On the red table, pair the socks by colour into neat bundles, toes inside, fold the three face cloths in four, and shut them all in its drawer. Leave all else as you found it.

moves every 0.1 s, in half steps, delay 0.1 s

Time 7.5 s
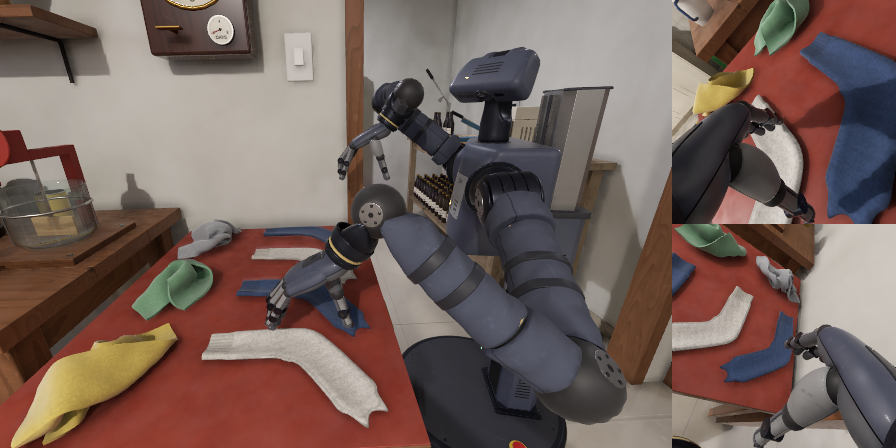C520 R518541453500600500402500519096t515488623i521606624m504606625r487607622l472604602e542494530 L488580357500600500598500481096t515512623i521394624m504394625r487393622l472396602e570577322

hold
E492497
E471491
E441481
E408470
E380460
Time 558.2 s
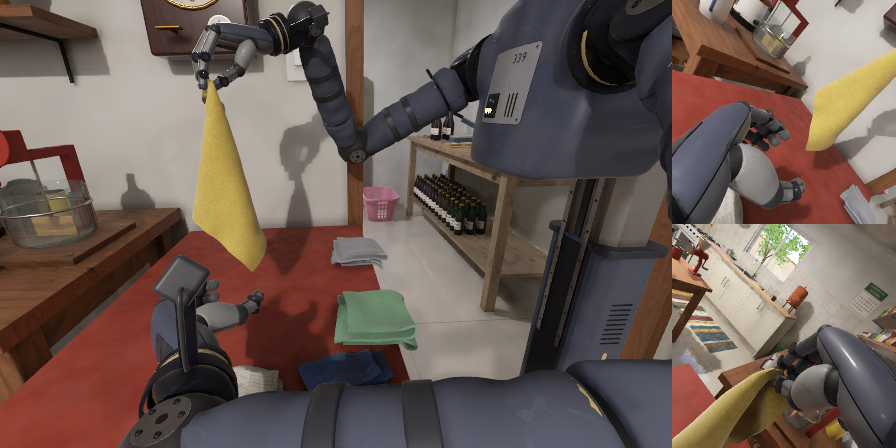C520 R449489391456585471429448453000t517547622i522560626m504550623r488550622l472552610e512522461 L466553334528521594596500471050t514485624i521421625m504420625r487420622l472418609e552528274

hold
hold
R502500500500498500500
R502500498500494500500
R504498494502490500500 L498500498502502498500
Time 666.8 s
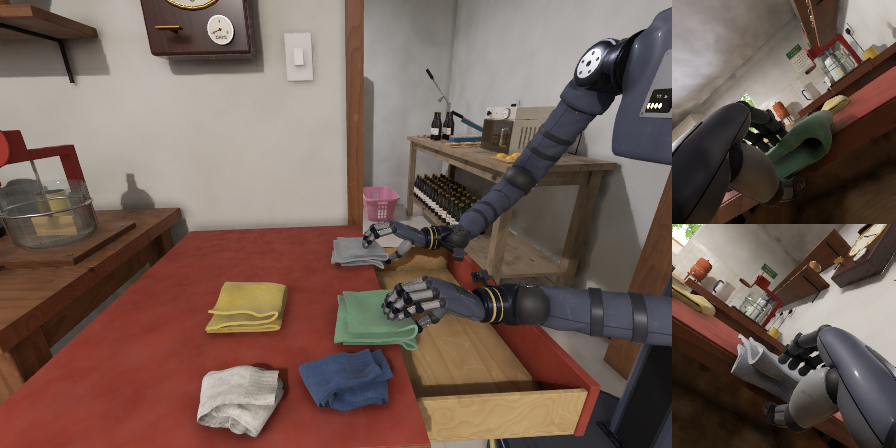C520 R523589435418558496442418498048t515516624i521579625m504580625r487577622l473579609e638554482 L526588366418557496557582502045t515483624i521423625m504422625r487423622l473420609e644561323

R498504500t500504500i500495500m500495500r500496500l500496500 L498504500t500496500i500505500m500505500r500504500l500505500
Rt499502500i500495500m500495500r500495500l500496500 L498504500t500496500i500505500m500505500r500506500
Rt500503500i500495500m500495500l500496500 Lt500496500i500504500m500505500l500504500
R500498500t500503500i500495500m500495500r500495500l499496500 L500500500t500496500i500505500m500505500r500506500l500505500
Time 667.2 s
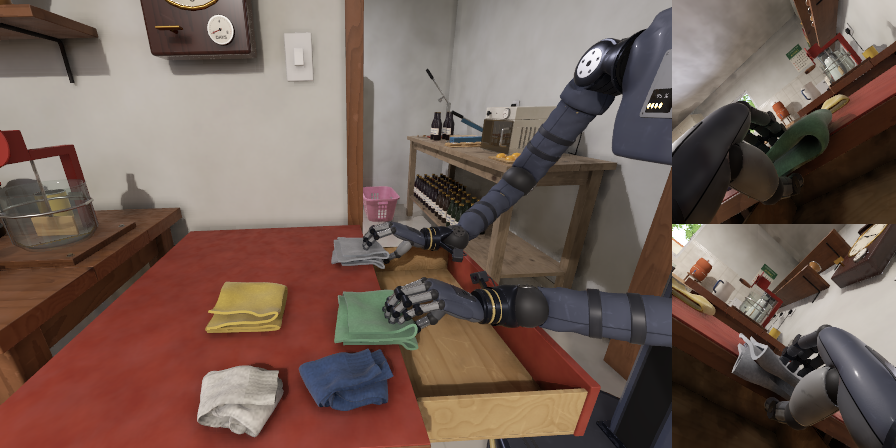C520 R523589435418557497443418498038t515521624i521574626m504575625r487572622l473574609e638554481 L526588366418557496557582502036t515478624i521428626m504427625r487428622l473425609e643561324

R498498500t500503500i500495500m500495500r500495500l499496500 L500498500t500496500i500506500m500505500
R498498500t500503500i500494500m500495500r500495500l500495500 L498498500t500496500i500506500m500505500r500506500l500505500
R498498500t500503501i500494500m500494500r500495500l500495500 L498498500t500495500i500506500m500505500l500505500
R500496500t500507501i500493500m500494500r500494500l500495500 L498498500t500495500i500507500m500506500r500506499l500505500
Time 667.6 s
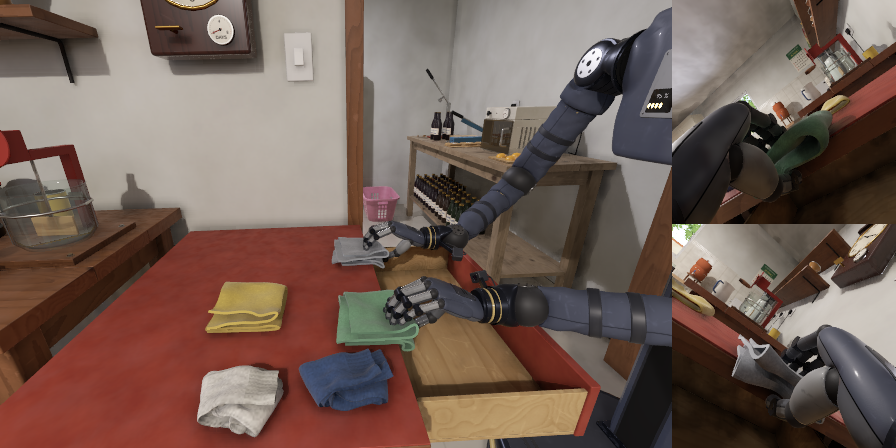C520 R523588435418557497443418498031t515524624i521570626m504570626r487568622l473568609e637554481 L526588366418557496557582502028t515475625i521432626m504432626r487434622l472431609e643561324

R500496500t500504500i500493499m500494499r500494500l500495500 Lt500495500i500507500m500506500l500505500
R500498500t500507499i500492499m500493499r500493499l500495500 L500498500t500494500i500509499m500506499r500506499l500505500
R498498500t500507499i500492499m500494499l500495500 L498498500t500494500m500507499l500505500
R498498500t500505500m500494500l500497500 Lt500493499i500506498
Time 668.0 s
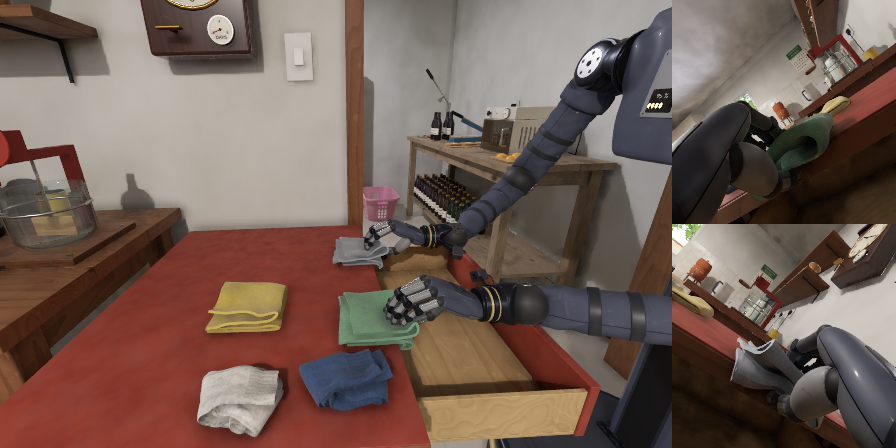C520 R522587435418557497443418497019t515530625i521564626m504564626r487561622l472562609e638554482 L525587366418557496557582502021t515472625i522436627m504436626r487438622l472438609e643561324

Rt500505500m500495500 Lt501491498i499509498m500504499r500507500l500506500
Rt500506499i499495499m500498499r500495500l500496500 Lt502482494i499514496m500506497r500507500l500506500
Rt501515495i499490497m500495498r500494500l500495500 Lt503476492i499517495m500507497
Rt502523492i499485496m501493497 Lt503477492i499517495m501507497r501505498
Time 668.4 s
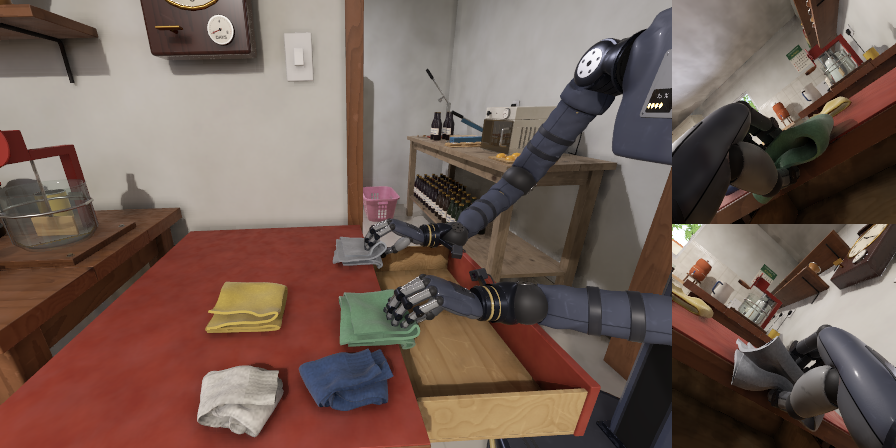C520 R522587435418557496443418498016t515532625i521562626m504562626r487559622l472559609e637554482 L525587366418557496557582502014t514467624i521439626m504438626r487442623l472443609e643561324

Rt503522492i499485495m501492497 Li499514495r501506498
Rr501496499 Li499514495
Lt502482493m500507498r501505498
Li499515495
Rr501496498
Lt502481493m500507497l500501500
R504504500 L504504500
R510502502 L510502498
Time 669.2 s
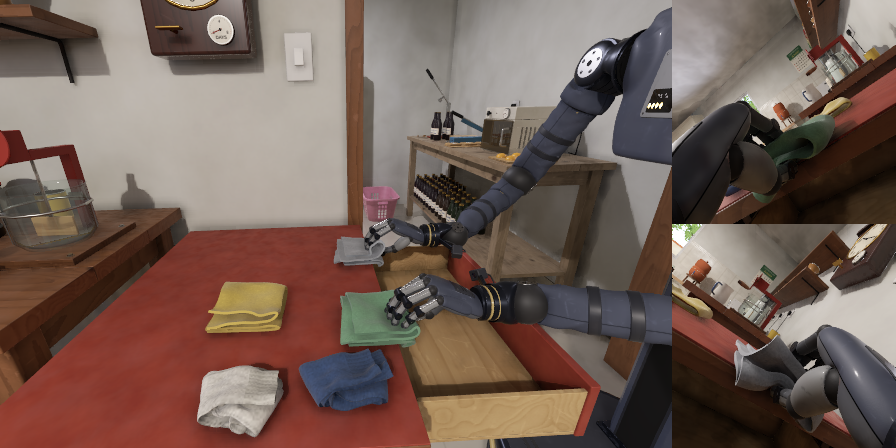C520 R522586435418557497443418497011t515536624i521561626m504561626r488556622l473556609e638554482 L525586366418557496557582502009t515464624i522441626m504439626r487442623l472445609e643561324

R518500505500500496500r500497499 L518500499500500496500
R526496505 L526496499502500494500
R534492505500502494500 L532494497502500494500
R538490509500502494500i500486495 L536492495500502494500
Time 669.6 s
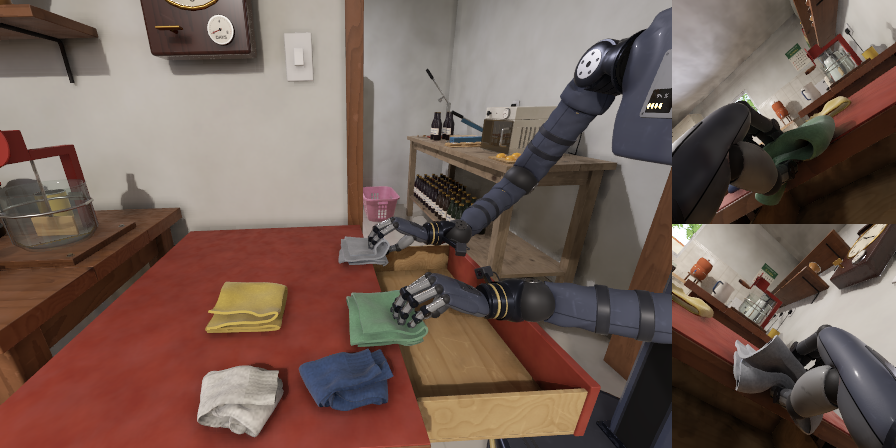C520 R527586436419559497441419497010t515536624i521561626m504561625r488555621l473556609e642554484 L529585366419559496559581503009t515464624i522441626m504439625r487443622l472446609e649562322

R538490509500500494500 L538490495500502494500i498514495
R538490509500500494500r500498499 L538488495500500494500
R536490511500500494500t502519493e523488527 L538490495500500494500
R536492513500500492500 L536492495500500492500
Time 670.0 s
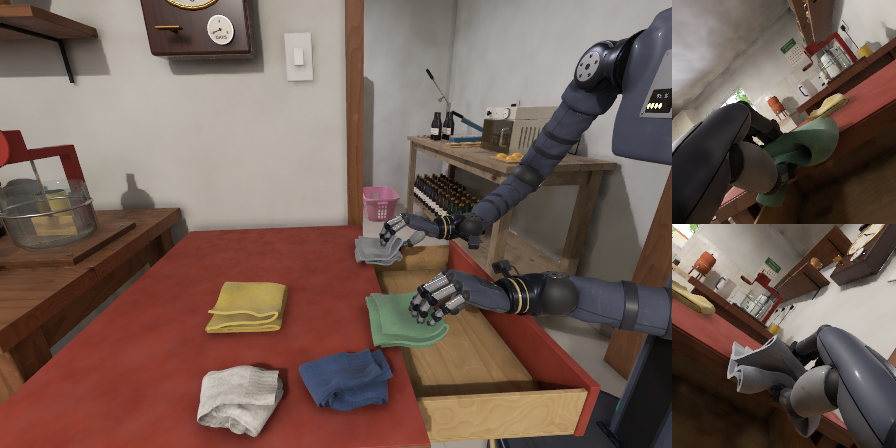C520 R535584438422563497437422498009t515536623i522561626m504561625r487555621l473556609e649552489 L538584365422563497563578502008t515464624i521442626m504440625r487443622l472446609e657562320

R536494513500500490500 L536494495500500490500l500501500
R536492515500500490500 L536492493500500490500t503480493m501507498
R536492515500500490500l500499500 L536494491500500490500
R535494517500500488500 L536494491500498488500i499514495
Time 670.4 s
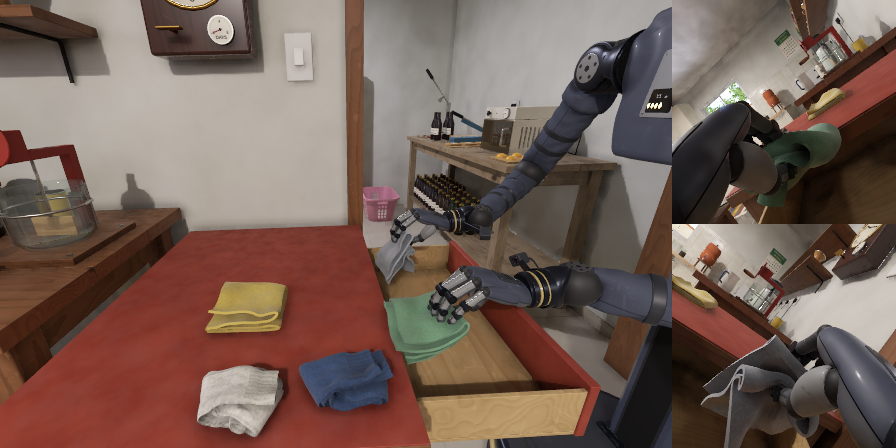C520 R543582441427568497432427497009t515536623i522560626m504561625r487554621l473556609e654549495 L546582364427568497568573502008t515464624i521442626m504440626r488443622l472446609e664562318

R531496517500500488500 L532494493500498488500m500508497
R526498515500500490500 L526496493500500490500
R518498511500500492500 L518500495500500492500t502479492i499514495l500501500
R512498506 L512500496
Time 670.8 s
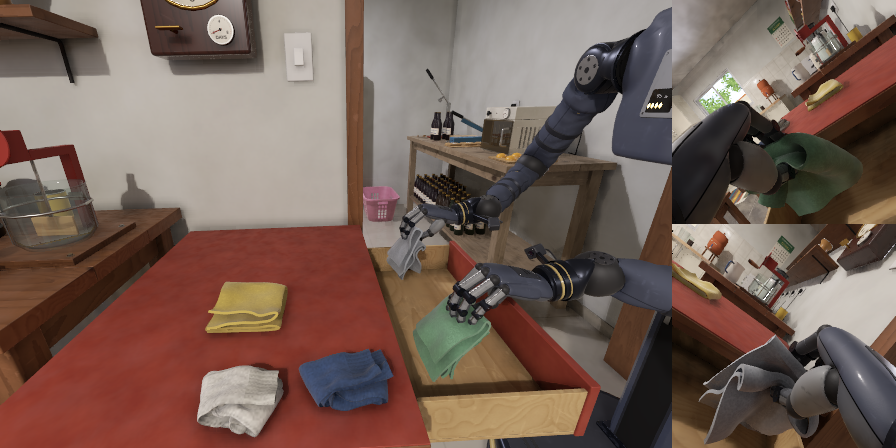C520 R549582444432574497427432497009t515536624i522560626m504560625r487554621l473555609e657545501 L552582362433574497574568503008t515465624i522443626m504441626r488444622l472447609e668561315

R506500502500502498500 L506498500500500498500
L502498500
R498500500500500498500 Lt502478492
hold
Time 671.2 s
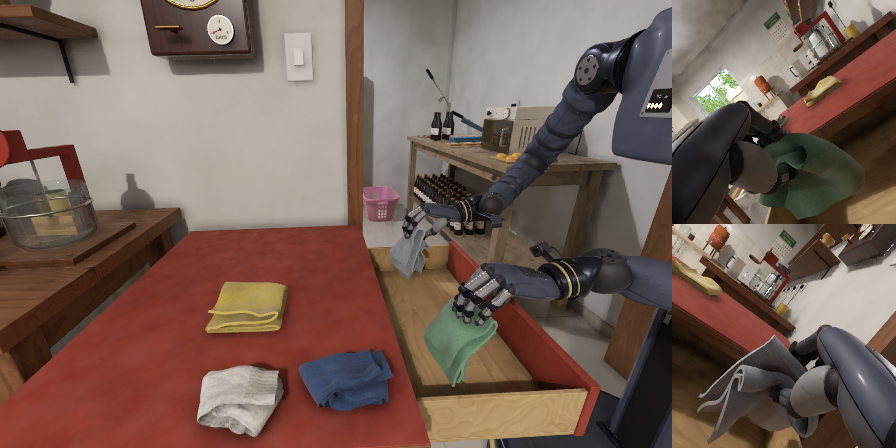C520 R550582445434575498425433498009t515536624i522560626m504560625r487554621l473555609e657545501 L553582362434575497575566503008t515465624i522443626m504441626r488444622l472448609e668561315

Li498514495
hold
L500500500
Li498514494
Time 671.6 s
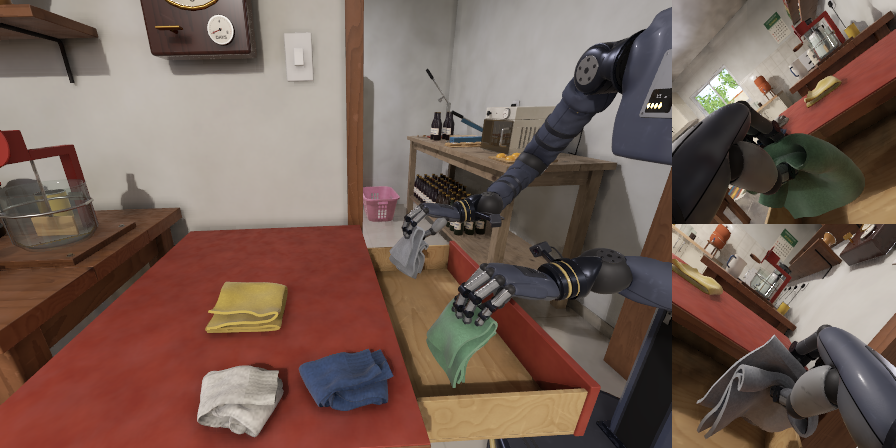C520 R550582445434575497425434498009t515536624i522560626m504560625r487554621l473555609e657544501 L553582362434575497575566503008t515465624i522444626m504441626r488444622l472448609e668561315

hold
hold
hold
hold
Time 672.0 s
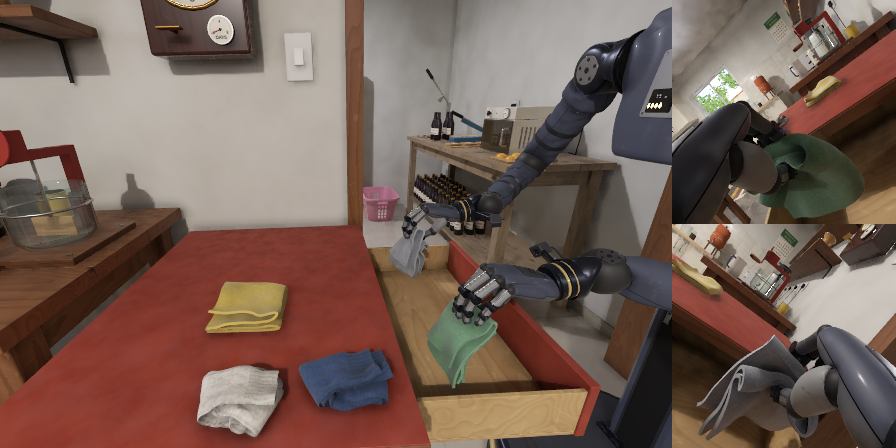C520 R550582445434575497425434498009t515536624i522560626m504560625r487554621l473555609e657544501 L553582362434575497575566503008t514465624i521443626m504441626r488444622l472448609e668561315

hold
hold
hold
hold
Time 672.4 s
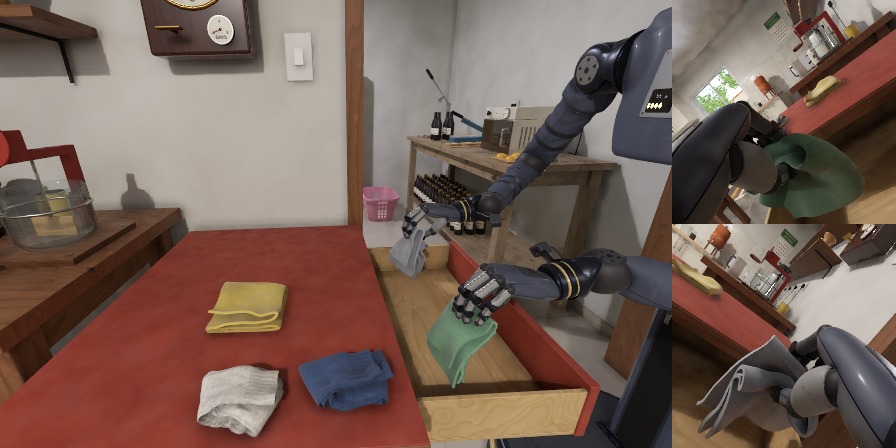C520 R550582445434575498425434498009t515536624i522560626m504560625r487554621l473555609e657544501 L553582362434575497575566503008t514465624i521443626m504441626r488444622l472448609e668561315

hold
hold
hold
hold
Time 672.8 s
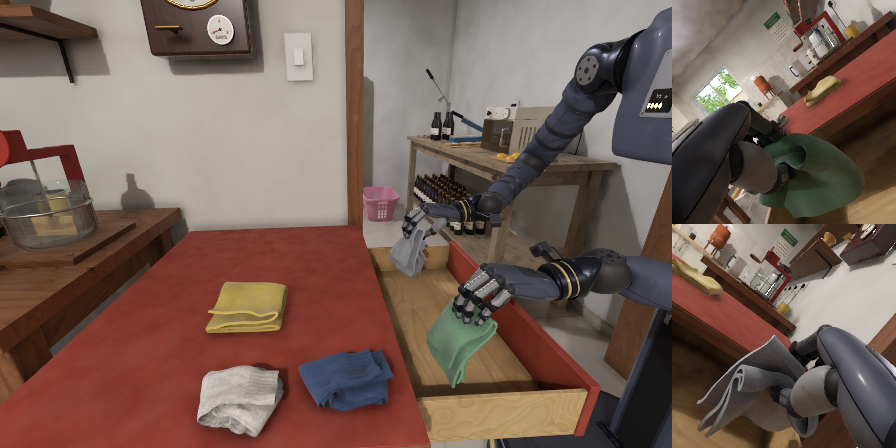C520 R550582445434575497425434498009t515536624i522560626m504560625r487554621l473555609e657544501 L553582362434575497575566503008t514465624i521443626m504441626r488444622l472448609e668561315

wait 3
R498498500500500502500 L496500500
R494498500 L492500500
R486498500500500504500 L484498499500500504500
R478498499500500506500 L478498499500500506500
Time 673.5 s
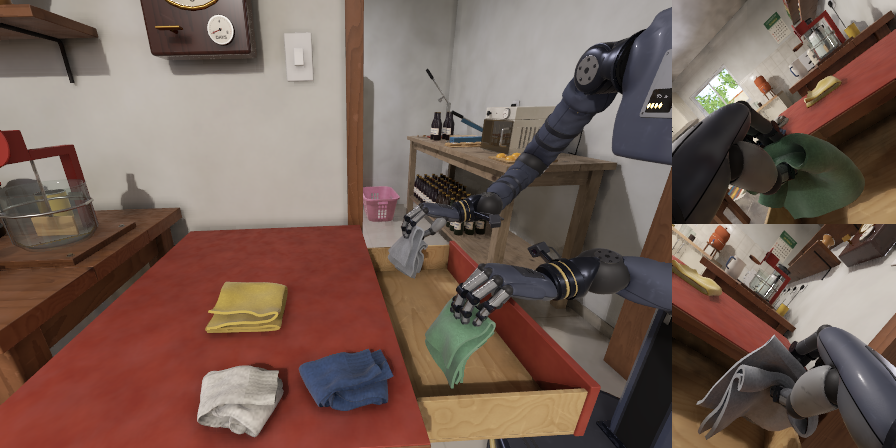C520 R548582445433574497426433497009t515536624i522560626m504560625r487554621l473555609e657545500 L551582362433574497574567503008t514465624i521443626m504441626r488444622l472448609e667561316

R474498499500500508500e482506491 L472498499502502508500t503477492
R470498499500500508500e480506491 L468498499500502508500
R470498499500500508500e482510487 L466500497500500508500m501508497
R470498497500498506500e485510483 L468500497500500506500
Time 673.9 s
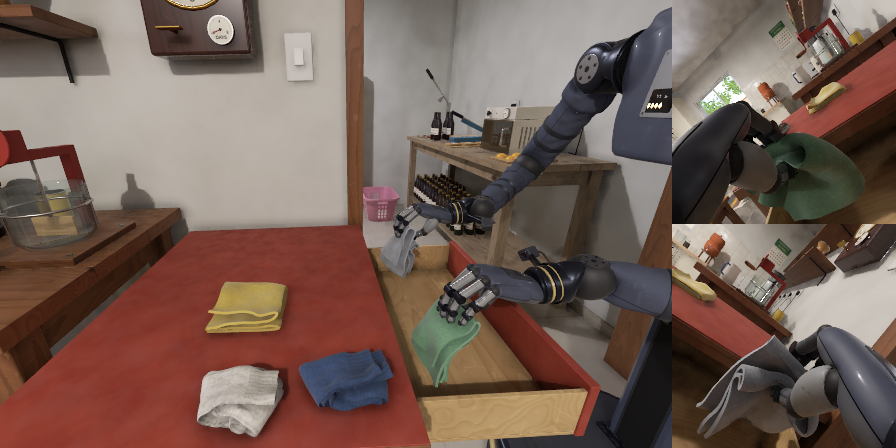C520 R542581444429570497430428497009t515536624i522560626m504560625r487554621l473555609e653547498 L545581361429570498570571503008t514464624i521443626m504441626r488444622l472448609e663562317

R470500499500500506500e485510483 L470500499500500506500
R470500499500500506500 L470498499500500506500
R470502499500500506500 L470502499500500506500l500501500
R468504499500500506500 L468504499500500506500e472500503
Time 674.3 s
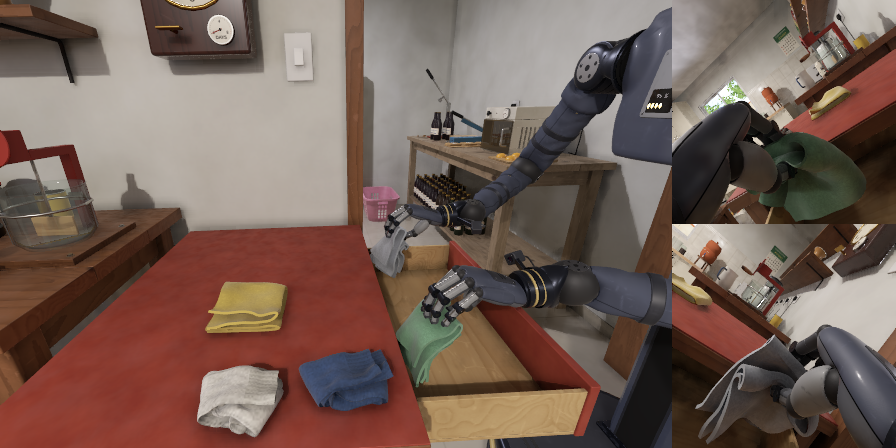C520 R536581444426567497433426497009t515537624i522560626m504561625r487554621l473555609e649549495 L538581361426567497567574503008t514464624i521443626m504441626r488444622l472448609e658562319

R468510499500500506500 L470512499500500506500
R470518499500500504500m500493497 L472518499
R478522499 L480522499500500502500
R490524498 L490522500
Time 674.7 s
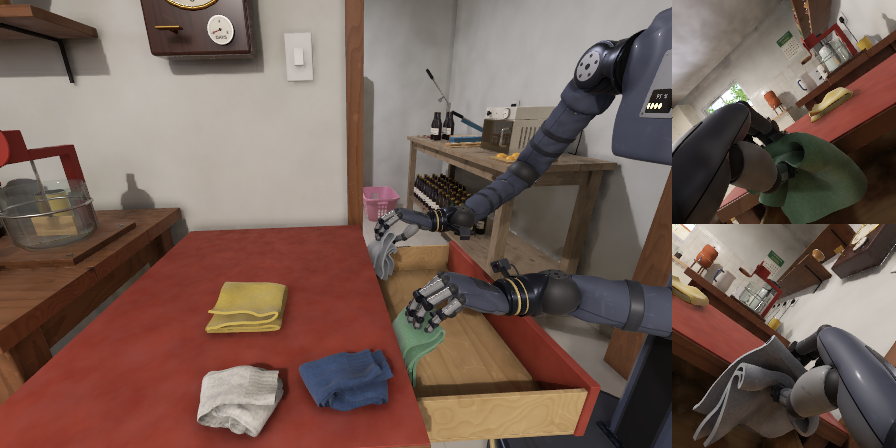C520 R529585444424565497435424497009t515537623i522560626m504561626r487554621l473555609e646551491 L532585361424565497565576503008t514464624i521442626m504440626r488444622l472448609e653562321

R502526500500500498500 L502526500500500498500
R510528500500500494500 L510528500500500494500
R514528500500500492500 L514530500500500492500
R516528501500500490500 L516526501500500490500
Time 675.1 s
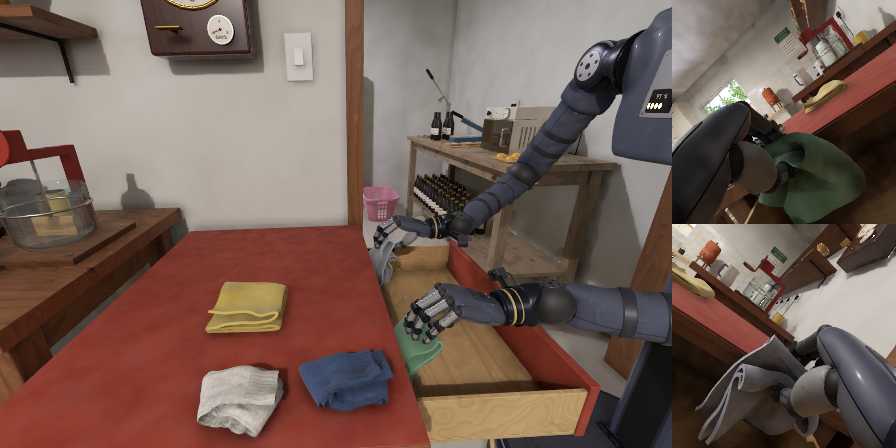C520 R531591444426568497433426497009t515537623i522560626m504561625r487554621l473555609e646552489 L533591361427568497568573503008t514464624i521442626m504440626r488444622l472448609e653562321

R518526501500500490500 L516524501500500490500
R520524501502500490500 L518522501500500490500
R522522501502500490500 L520522501500500490500
R524520501500500490500 L520520501500500490500
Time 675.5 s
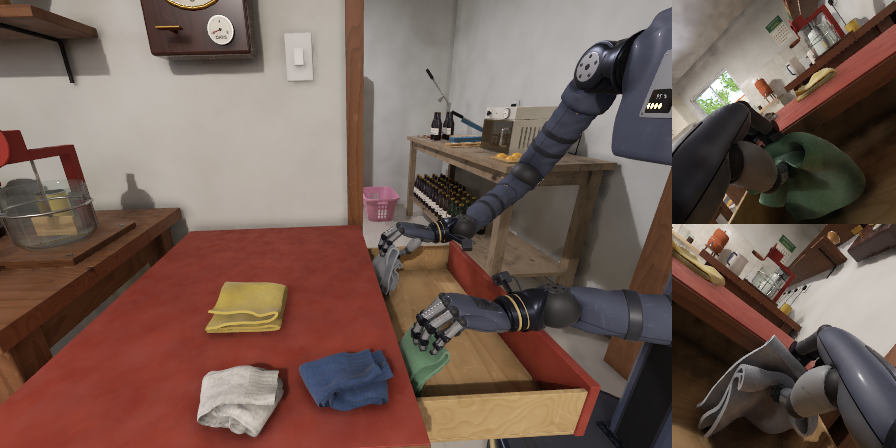C520 R535596444432573498427431496009t515536624i522560626m504560625r487554621l473555609e648552490 L537596361432573498573568503008t514464624i521443626m504441626r488444622l472448609e656562322

R522518501500500490500 L520518501500500490500
R520516501500500490500 L520514501500500490500
R516510501 L514508498
R510506500500500496500 L508504498500500496500
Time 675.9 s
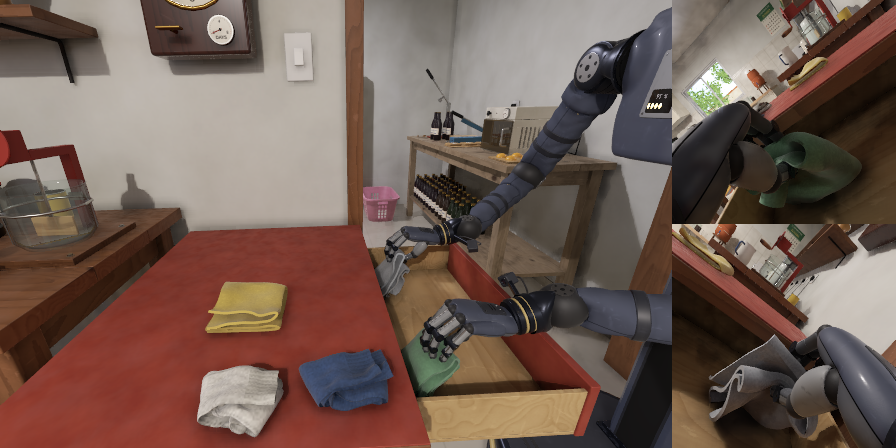C520 R539600444436577497423436496009t515536624i522560626m504560625r487554621l473555609e650551491 L541599361437577498577564503008t514465625i521443626m504441626r488444622l472448609e658562321

Lt503477491
hold
hold
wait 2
R504500500 L502502500500500498500
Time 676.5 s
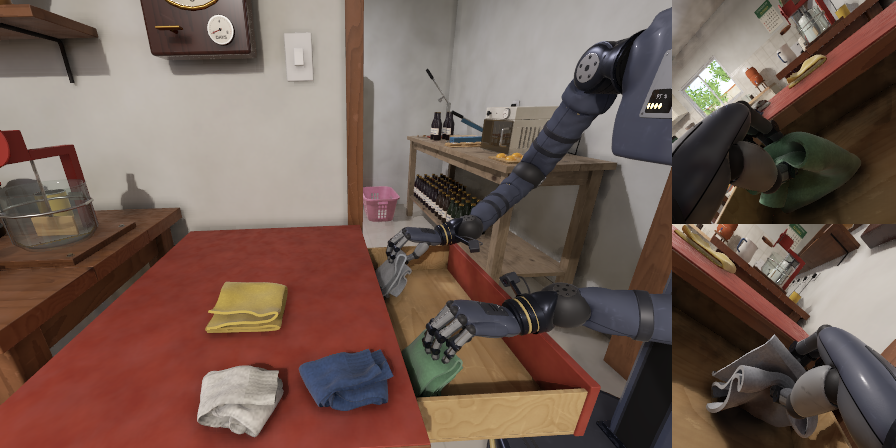C520 R540600444437577498423437496009t515536624i522560626m504560625r487554621l473555609e650551491 L542600361437578498578563503008t514465625i521443626m504441626r488444622l472448609e658562321

R506500500500500498500 L506504500
R510500502 L510508502500500494500
R514498502500500496500 L514512502500500492500
R518500503500500496500e506490514 L518514501500500488500
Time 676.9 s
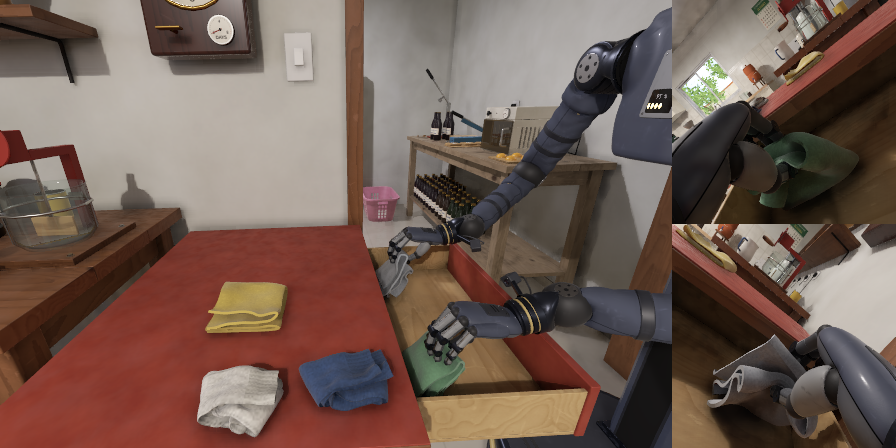C520 R542600445438578498422438496009t515536624i522560626m504560625r487554621l473555609e652551492 L544601361440580498580560503008t514465625i521443626m504441626r488444622l472448609e659562321

R520500503500500494500 L520516501500500486500
R520500505500502494500 L520516501500500486500
R520500505500502494500 L520518501500500486500
R520500503500500492500 L518518501500500486500
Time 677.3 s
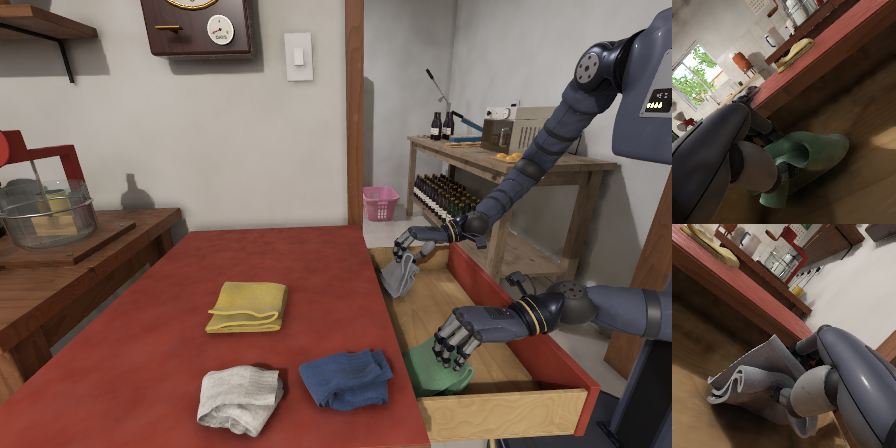C520 R546600445441581498419441497009t515536624i522560626m504560625r487554621l473555609e653549495 L548605362449586498586551503008t514465625i521443626m504441626r488444621l472448609e660562319

R520500503500500492500 L518520501501500484500
R520500503500500492500 L516520501501500484500i500515495
R520502503500500490500 L516520501503500484500
R520502503500500490500 L516520501503500482500
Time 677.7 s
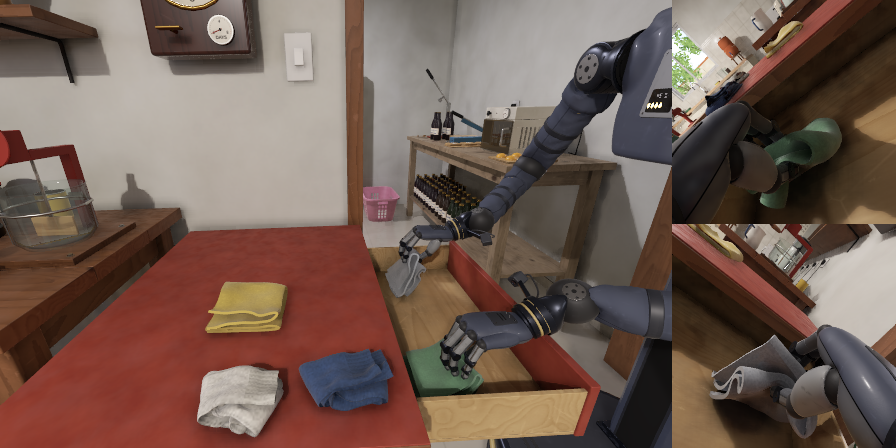C520 R551600446447584498416446497009t515536624i522560626m504560625r487554621l473555609e654547498 L552610362459591499591541504008t515466625i522444626m504442626r488444621l472448609e660562318

R520502501500500488500 L516520501501500482500m500508497
R518502501500500488500 L514518500501502484500
R516504503500500490500 L512518500501502484500
R512504500500500494500 L508512500500500488500
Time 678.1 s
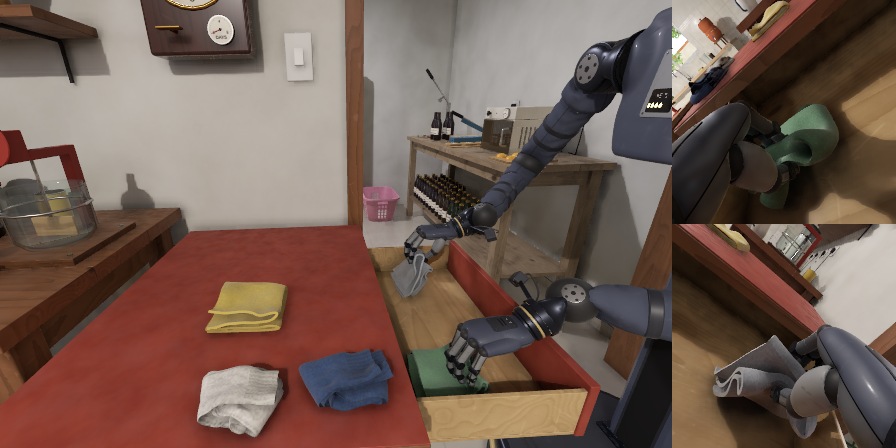C520 R555601446453588498412453497009t515536624i522560625m504560625r487554621l473555609e654544501 L556614362470595499595530503008t515466625i523445626m504442625r488445621l472448609e658561316

R506502500500500496500 L506508500
R502500500 L504506500500500496500
hold
Lt502475490
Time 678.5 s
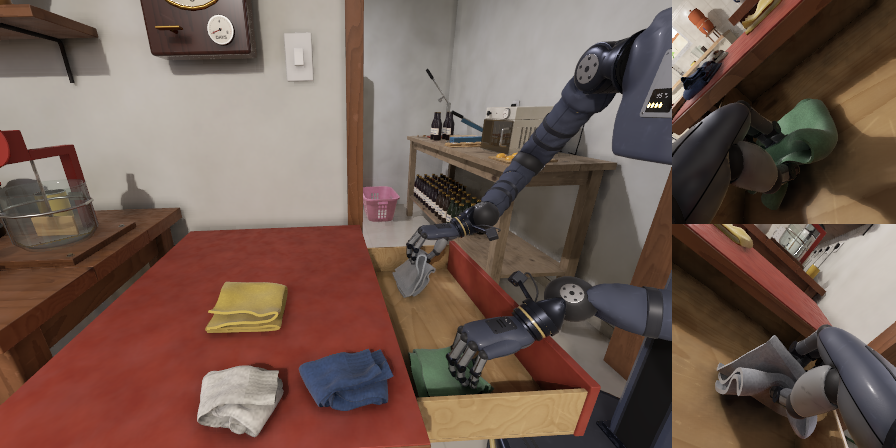C520 R556602446455589498411455497009t515536624i522560625m504560625r487554621l473555609e654544502 L556614362472596499596528504008t515467625i523445626m504442625r488445621l472448609e657561316

hold
R500500500500500498500 Lt502475491
R504504500500500494500 L504504500t502480493i498510496m500506498r500501500l500499500e496500496
R508508500500500488500 L506504500500498496500t500491497i498502498m500501499r500497500l499494500
R510512500501500484500 L506504500t500498499i499496499m500498500r500495500l500492500
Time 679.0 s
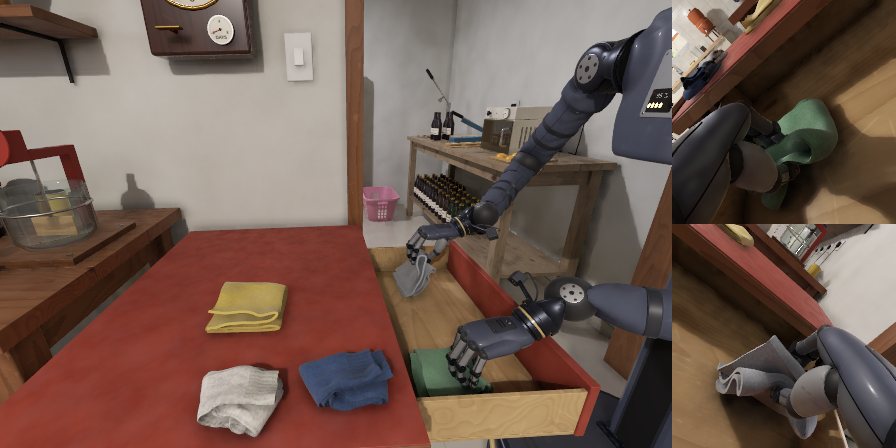C520 R556602446457590498410457497009t515535624i522560625m504560625r487554621l473555609e653543502 L557614362473596499596527504009t515467625i522445626m504442625r488445621l472448609e657561315

R512512500503500484500 L506504500500500494500t500499499i499496499m500498500r500495500l501491500
R512514502503500484500 L506502500t500501499i499494499m500496500r500494500l500493500
R510514502500500486500 L504500500500500496500i499495500m500497500l501494500
R508514500500500486500i499487496 L506502500500500496500t501503499i499493500m500495500r500495500l500494500
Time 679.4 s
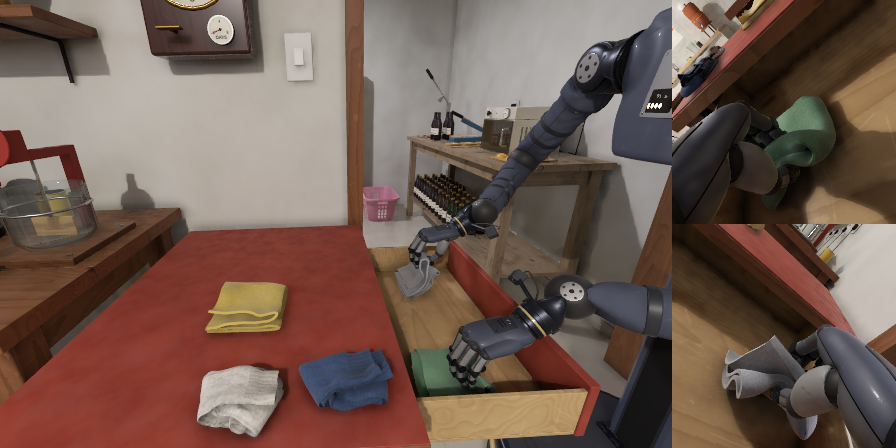C520 R559605447468595499405468496009t515535624i522559625m504559625r487554621l473555609e651542504 L558615362476597499597524504016t515469625i521438625m504438625r488438621l472438609e657561315

R506514500500500486500 L504500500500500496500t501504499i500493500m500494500r500496500l500494500
R504514500500500486500t502521492 L504500500500500496500t500506500i500493500m500494500r500496500l500495500
R506516500500500486500 L504500498500500496500t500507500i500493500m500493500r500495500l500495500
R502514500500500490500e482494501 L504500498500500496500t500504500i500497500m500494499r500496500l500496500
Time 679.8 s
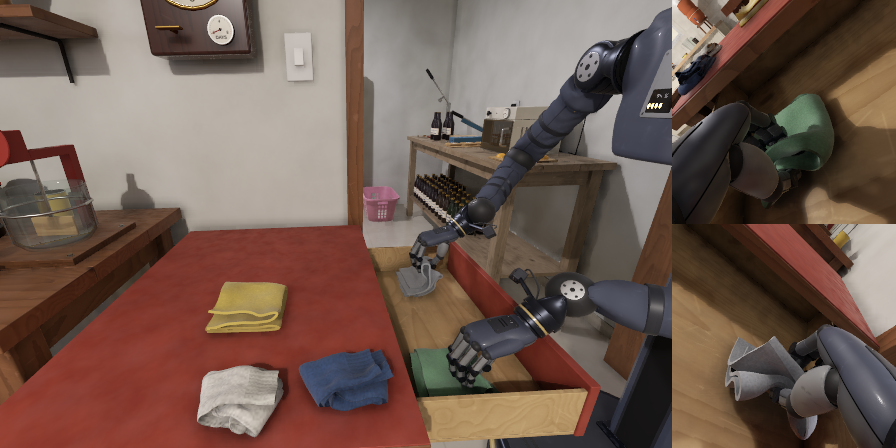C520 R561609447477597499403477496009t515535624i522558626m504559624r487554621l473555609e648541504 L559615362479598499598522504029t515474624i521430625m504431625r488433621l472431609e657561314

R498514500500500494500l500499500 L504498500500500496500t500504500i500498500m500493499r500494500l500495500
R496512500500500496500 L504498500500500496500r500496500
R496512500500500496500 L504498500500500496500t500504500i501497500m500495500r500495500l500495500
R496512500500500496500 L504498500500500496500m500499501
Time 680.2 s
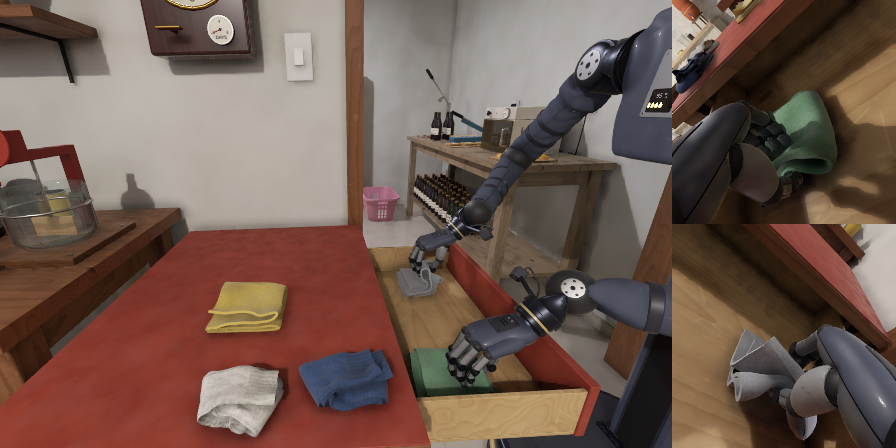C520 R561611447481598499402481496009t515534624i522558625m504559624r487554621l473554609e646541504 L560615362481598499598519504038t515479624i520427625m504424624r488427621l472426609e657560314

R496510498 L504498500500500496500t500505500i500496500m500498501r500495500l500495500
R496508498500500498500 L504500500500500496500
R494506500 L506500500500500496500t500505500i500496500m500497500r500495500l500495500
R494506500 L506500500500500496500
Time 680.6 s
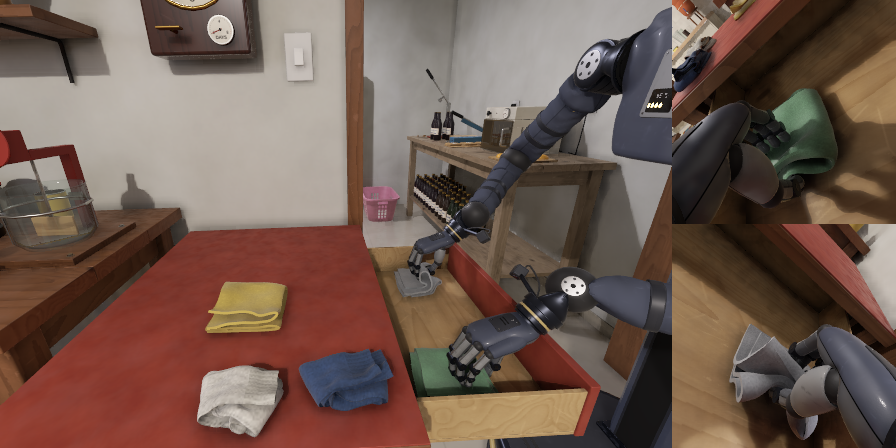C520 R560613446483599499402483496009t515534624i522558625m504559624r488554621l473554609e645542503 L561614362484599499599516504046t515484624i521423625m504422625r488422621l472420609e656560313

R494506500 L504500500500500496500i500497500
L502498500
Rm500494499
R500502500
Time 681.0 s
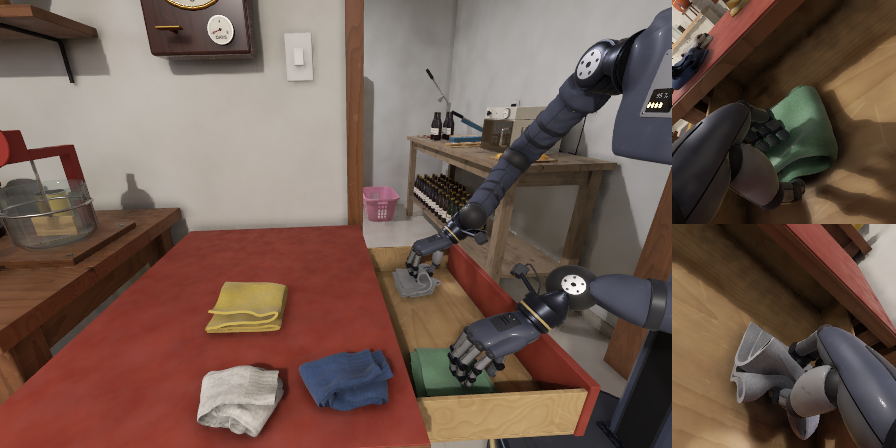C520 R559614446483599499402483496009t515534624i522558625m504559624r488554621l473554609e644542502 L562614362486599499599514504052t515486624i521420625m504420625r488419621l472418609e656560313

Rm500494498
Rt502523492i499487496
Rt502521492i499488496
R502500500t502519494i499489497 L498502500
R504500500500500498500t501518494i499490497m501495499
R504500500500498496500t501514496i499493497m500497499r500502500l500501500 L498502500
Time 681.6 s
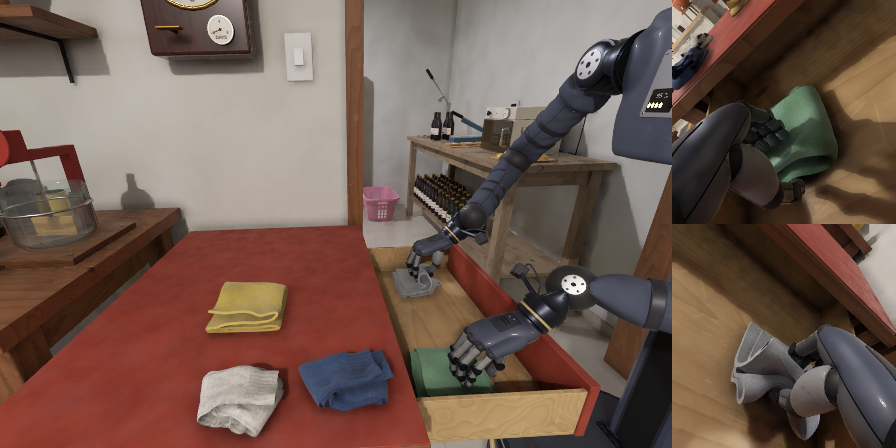C520 R559614446483599499402483496010t515533625i522558626m504558625r488553621l473554609e644542502 L562614362486599499599514504052t515486624i521420625m504420625r488419621l472418609e656560313

R504500500t500505498i499499499m500501500r500506501l499506500 L498502500
R504500500500500496500t500500499i499503499m500503500r500508501l500506500 L498504500
R506502500t500499500i499503500m500503500l499508500 L496504500
R504500500500500496500t500497500i500504500m500505500r500506500l500508500 L494502500
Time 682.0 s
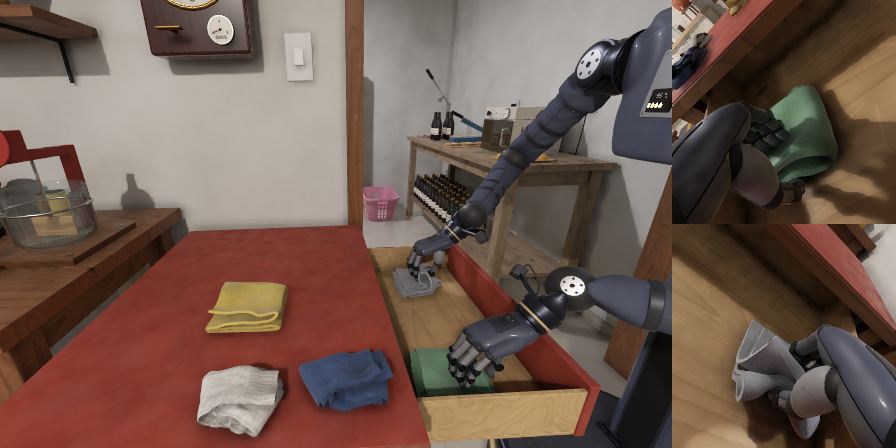C520 R560614446485599499401485496016t515531625i521562626m504561625r488561622l473560609e644541503 L561615362486599499599514504052t515486624i521420625m504420625r488419621l472418609e656560313

R504500500500500496500i500504500m500505500r500504500 L490500500
R502500500500500496500t500496499i500505499m500506500r500505500l500506500 L488500500m500500501
R502500500i500504499r500503500l500503500 L488500500i500500501
R504498500500500496500t500495499i500506499m501506500r500504500l500504500 L490500498
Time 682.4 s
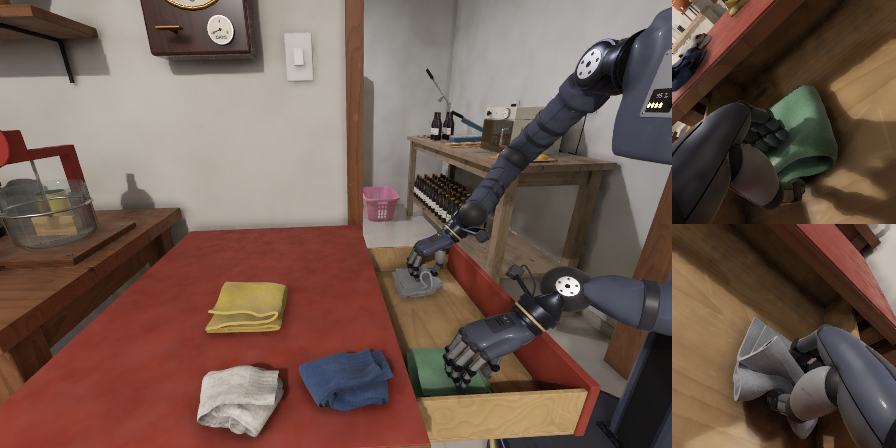C520 R561614446488599499401488496025t515527624i521567625m504567625r487566622l472568609e643541503 L559615362486599499599514504052t515486624i521420625m504420625r488419621l472418609e654560314

Rt500496500i500506500m501507500r500505500l500504500 L490500498
R502498500500500498500t500496500i500504500m501507499r500505500l500505500 L488502498
R504498500500500498500t500496501i500503501m500508500r500506500l500506500 L486502500m501499500
Rm500505500 L486500500
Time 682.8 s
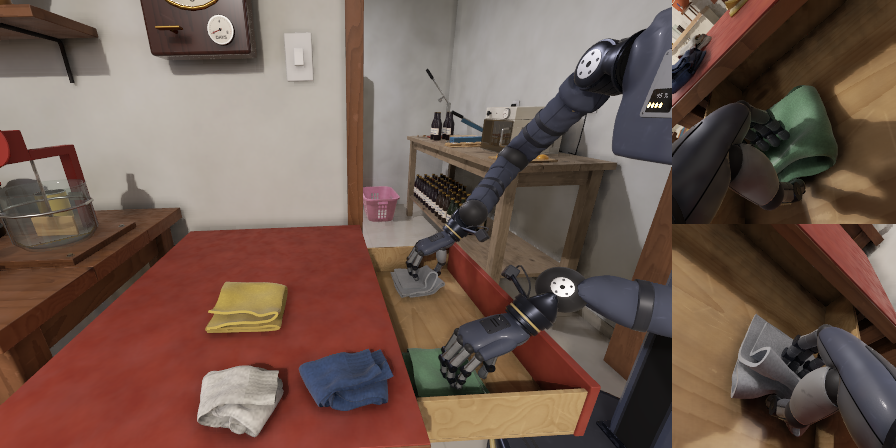C520 R562614447490599499401490496037t515522624i521573625m505575625r487572622l472574609e643540504 L557615362486599499599514504051t515486624i521420626m504420626r488419621l472418609e652560314

R504500500500500496500t500495500i500503500r500505500l500505500 L488500500
R504500500m499499501 L488502500i500500499m500499500
R504498500t500496500i500504500m499500501r500503500l500504500 L488500500
R504500500500500498500t500497500i500504500m500501500r500503500l500503500 L488500500
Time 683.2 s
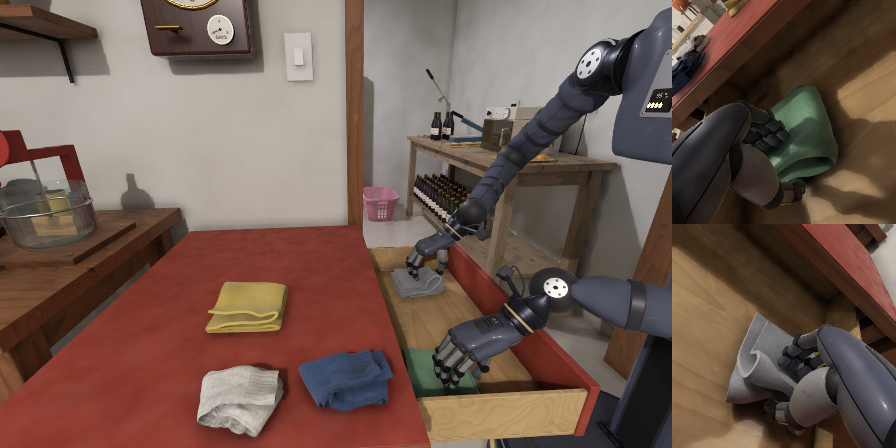C520 R563614446492600499400492496044t515517624i521576625m504577626r487577622l473579609e643540504 L554615362486599499599514504051t515486624i521421625m504420625r488419621l472418609e650560315

R504500500500500496500t500496500i500504500m500503500r500504500l500504500 L488500500i501499500
R504498500i500504500r500504500l500503500 L488500500m499498500
R504498500500500498500t501496500m500503500r500503500l500503500 L488500498
R504500500500500498500t501496500i500504500m500503500r500504500l500503500 L490500498i500499500
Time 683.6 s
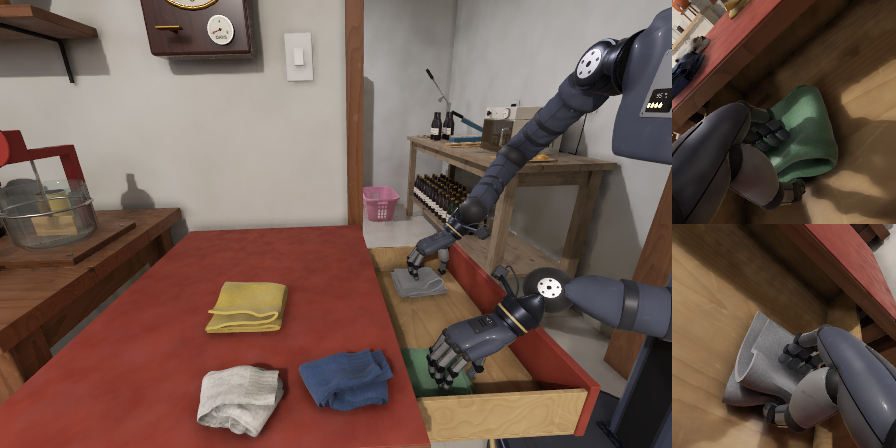C520 R564614447494600499400494496052t515513624i521581625m504580626r487581622l473583609e643539505 L552615361486599499599514504052t515486624i522420625m504419625r488419621l472418609e648560316

R504500500500500498500m500503500 L490500500
Rt500498500r500502500
hold
hold
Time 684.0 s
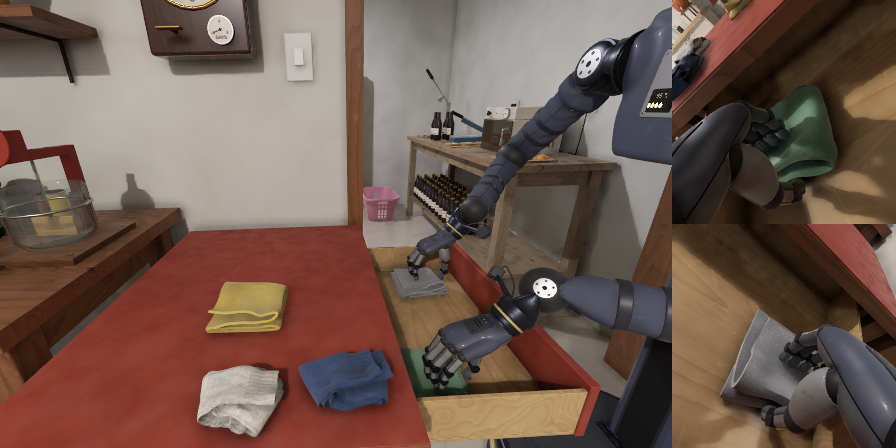C520 R564614447494600500400494496058t515510624i521583625m504583625r487584622l473585609e643539505 L550615361486599499599514504053t515486624i521419625m504419625r488419621l472418609e647560316

Li499500501m501500500
R500498500 L500498500
R504490500 L504492500
R506478500 L508480498m500501500e502498486
R506458500 L508458498e501496480
R504438500500500504500 L504436498i500500499
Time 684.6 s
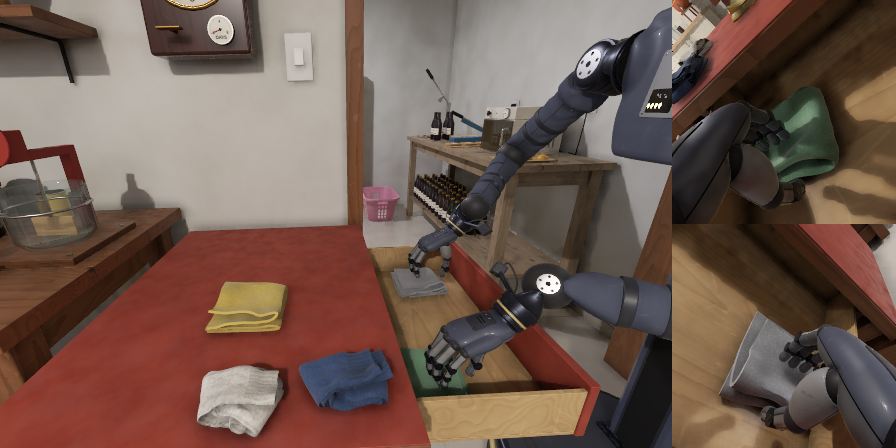C520 R565609447494600499400494496058t515510624i521583625m504583626r487584622l473585609e643537507 L552610361486599499599514504052t515486624i521419626m504419625r488419621l472418609e647560314

R502422500500500510500 L500416498500500502500
R502418500500500514500e507472526 L496406498
R502416500499500518500e505472524 L494402498500502502500
R498416500499500520500e507474522 L490404496500504502500
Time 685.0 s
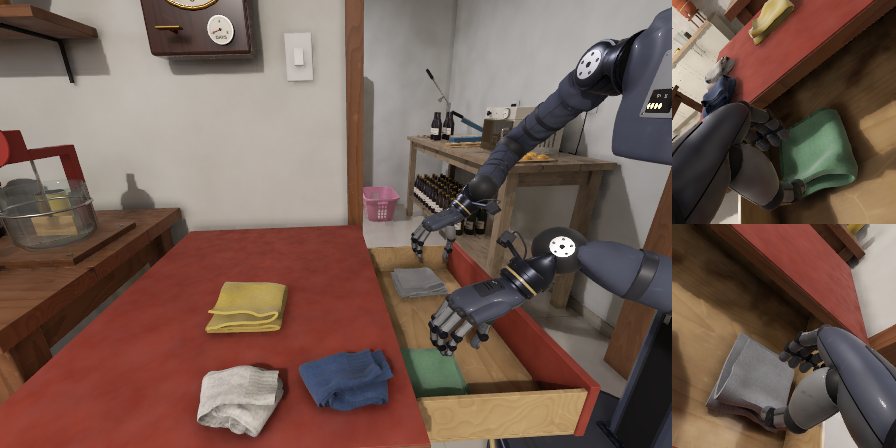C520 R565591447484599499401484496058t515510624i521583625m504583626r487584622l473585609e645532512 L551591361485599499599515504052t515486624i521419625m504420625r488419621l472418609e645558311

R498420500499500520500e509476518 L482406493500506502500
R498424500499500520500e509478516 L478408495500508502500
R498432500499500520500e508482514 L476416495500510502500
R496442500499500518500 L478426495500510500500
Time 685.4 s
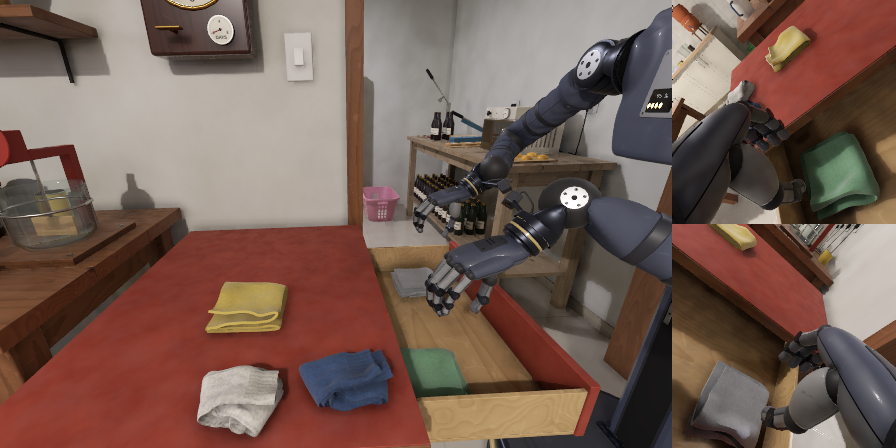C520 R564575447470595499405470496058t515510624i521583625m504583626r487584622l473585609e647527516 L547572360483598500598517498052t515486624i521419625m504420625r488419621l472418609e636555308

R496460500500500514500 L482448497500508500500
R498476500500500510500 L488468498500506500500
R500490498 L494486498
R500496498 L498494500
